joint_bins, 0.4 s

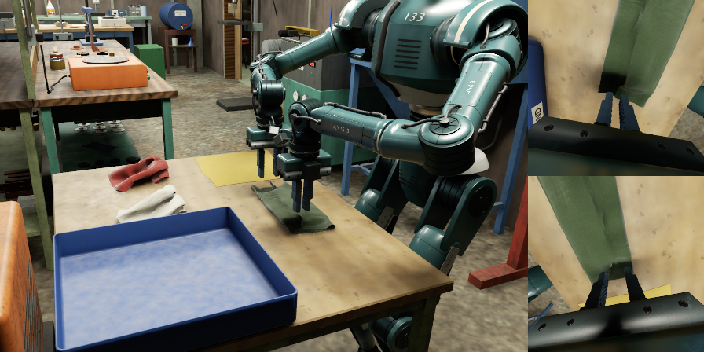R joints 60 33 -79 108 64 -92 -14, 394 -105 65, 0 -1 -100, 100 -8 0, 30. L joints 59 32 -79 105 63 -91 -20, 405 101 61, 1 0 -100, -100 1 -1, 13. Torso joints 434. Base. Camera 873 958 518, -37 -85 -37, -92 40 2

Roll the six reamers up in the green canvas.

118 131 134 133 121 125 182 69 124 130 125 130 124 132 129 0 128 128 128 128
